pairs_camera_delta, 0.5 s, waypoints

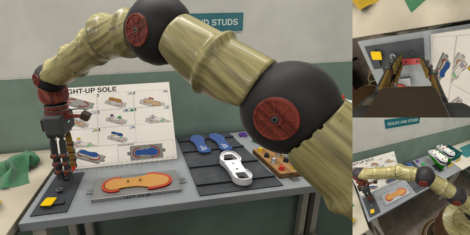R -335 156 724, 4 95 30, -5 -30 95, 55. Base. Camera 1202, -4 -95 -30

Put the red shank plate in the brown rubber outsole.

position x=+85 y=-12 z=-19 rotation rx=+1.0 ry=+32.5 rz=+10.5 grip=-3 | base forward=+0 left=+0 turn_left=+0.0
